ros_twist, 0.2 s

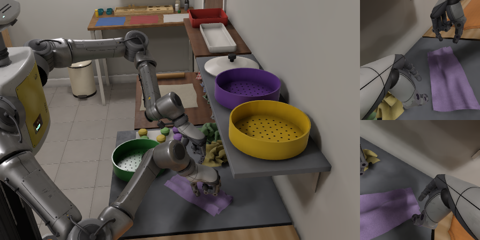R 666 -169 78, 3 11 -99, 100 -6 2, 23, tips 14 23 134, 16 78 135, 7 47 80, -11 43 71. L 643 13 75, -6 -8 -99, -88 47 2, 23, tips 14 -24 134, 16 -78 135, 7 -47 80, -11 -44 71. Base. Camera 524 -1027 919, 6 84 -54, 100 -9 -3

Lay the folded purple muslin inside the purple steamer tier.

right_twist: {linear: {x: -0.116, y: -0.037, z: 0.001}, angular: {x: 0.08, y: 0.03, z: -0.53}}
right_gripper: {position: 0.024}
right_thumb: {thumb_x: 0.000, thumb_y: 0.000, thumb_z: 0.000}
right_index: {index_x: 0.000, index_y: 0.000, index_z: 0.000}
right_middle: {middle_x: 0.000, middle_y: 0.000, middle_z: 0.000}
right_ring: {ring_x: 0.000, ring_y: 0.000, ring_z: 0.000}
left_twist: {linear: {x: 0.037, y: -0.014, z: 0.005}, angular: {x: -0.06, y: 0.04, z: -0.56}}
left_gripper: {position: 0.024}
left_thumb: {thumb_x: 0.000, thumb_y: 0.000, thumb_z: 0.000}
left_index: {index_x: 0.000, index_y: 0.000, index_z: 0.000}
left_middle: {middle_x: 0.000, middle_y: 0.000, middle_z: 0.000}
left_ring: {ring_x: 0.000, ring_y: 0.000, ring_z: 0.000}
cmd_vel: {linear: {x: 0.000, y: 0.000}, angular: {z: 0.00}}
